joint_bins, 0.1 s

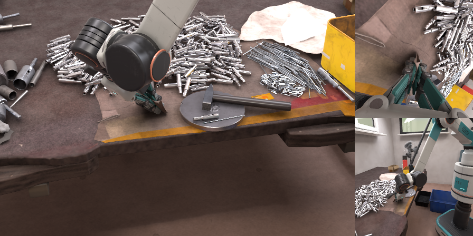R joints 1 69 151 -35 93 5, 691 -159 22, -6 -57 -82, -10 -81 57, 2. Torso joints 108. Camera 152 578 639, 43 -68 -59, -84 -54 1

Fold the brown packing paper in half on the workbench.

129 127 128 128 128 128 9 128
